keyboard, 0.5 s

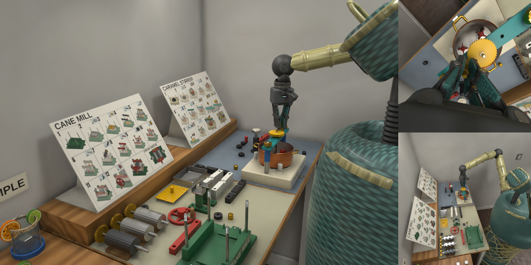R 315 435 1280, 0 100 -1, -99 0 -11, 10. Base. Camera 632, -1 34 94, 100 3 0

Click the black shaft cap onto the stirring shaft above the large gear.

> r6 z16
